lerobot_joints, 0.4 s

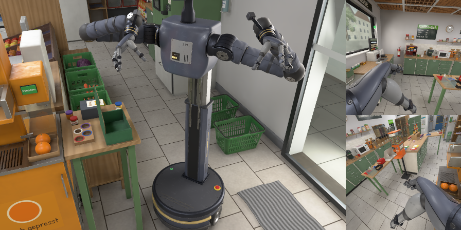R joints 98 41 -66 131 -117 90 -46, 472 -39 522, 29 68 -68, 88 -46 -9, 96, tips 15 -12 123, 21 106 124, 4 106 125, -13 107 122, -28 104 102. L joints -30 73 83 135 52 -95 89, 385 507 591, 76 2 -65, -27 -90 -35, 96, tips 15 12 123, 21 -106 124, 4 -106 125, -13 -107 122, -28 -104 102. Torso joints 871. Base. Camera 1397 731 1017, -72 -44 -54, -52 85 -1
{"right_j1.pos": 97.7, "right_j2.pos": 40.5, "right_j3.pos": -66.2, "right_j4.pos": 131.4, "right_j5.pos": -117.1, "right_j6.pos": 89.9, "right_j7.pos": -46.4, "right_grip.pos": 100, "right_thumb_x.pos": 14.9, "right_thumb_y.pos": -12.0, "right_thumb_z.pos": 123.1, "right_index_x.pos": 21.1, "right_index_y.pos": 105.6, "right_index_z.pos": 124.2, "right_middle_x.pos": 3.9, "right_middle_y.pos": 106.3, "right_middle_z.pos": 125.3, "right_ring_x.pos": -12.6, "right_ring_y.pos": 106.7, "right_ring_z.pos": 121.6, "right_little_x.pos": -28.2, "right_little_y.pos": 104.3, "right_little_z.pos": 102.2, "left_j1.pos": -30.1, "left_j2.pos": 73.0, "left_j3.pos": 82.9, "left_j4.pos": 135.4, "left_j5.pos": 51.7, "left_j6.pos": -95.0, "left_j7.pos": 89.0, "left_grip.pos": 100, "left_thumb_x.pos": 15.0, "left_thumb_y.pos": 12.0, "left_thumb_z.pos": 123.1, "left_index_x.pos": 21.1, "left_index_y.pos": -105.6, "left_index_z.pos": 124.2, "left_middle_x.pos": 4.0, "left_middle_y.pos": -106.2, "left_middle_z.pos": 125.3, "left_ring_x.pos": -12.6, "left_ring_y.pos": -106.9, "left_ring_z.pos": 121.5, "left_little_x.pos": -28.2, "left_little_y.pos": -104.4, "left_little_z.pos": 102.2, "t1.pos": 870.9, "forward.pos": 0.0, "left.pos": 0.0, "turn_left.pos": 0.0}

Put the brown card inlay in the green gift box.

{"right_j1.pos": 97.8, "right_j2.pos": 40.3, "right_j3.pos": -66.2, "right_j4.pos": 131.3, "right_j5.pos": -117.1, "right_j6.pos": 90.1, "right_j7.pos": -46.3, "right_grip.pos": 100, "right_thumb_x.pos": 14.9, "right_thumb_y.pos": -12.0, "right_thumb_z.pos": 123.1, "right_index_x.pos": 21.1, "right_index_y.pos": 105.6, "right_index_z.pos": 124.3, "right_middle_x.pos": 3.9, "right_middle_y.pos": 106.3, "right_middle_z.pos": 125.3, "right_ring_x.pos": -12.6, "right_ring_y.pos": 106.7, "right_ring_z.pos": 121.6, "right_little_x.pos": -28.2, "right_little_y.pos": 104.3, "right_little_z.pos": 102.2, "left_j1.pos": -30.0, "left_j2.pos": 72.7, "left_j3.pos": 83.1, "left_j4.pos": 135.4, "left_j5.pos": 51.8, "left_j6.pos": -95.0, "left_j7.pos": 88.7, "left_grip.pos": 100, "left_thumb_x.pos": 15.0, "left_thumb_y.pos": 11.9, "left_thumb_z.pos": 123.1, "left_index_x.pos": 21.1, "left_index_y.pos": -105.6, "left_index_z.pos": 124.2, "left_middle_x.pos": 4.0, "left_middle_y.pos": -106.2, "left_middle_z.pos": 125.3, "left_ring_x.pos": -12.6, "left_ring_y.pos": -106.9, "left_ring_z.pos": 121.5, "left_little_x.pos": -28.2, "left_little_y.pos": -104.3, "left_little_z.pos": 102.2, "t1.pos": 870.9, "forward.pos": -0.4, "left.pos": 0.0, "turn_left.pos": -9.4}
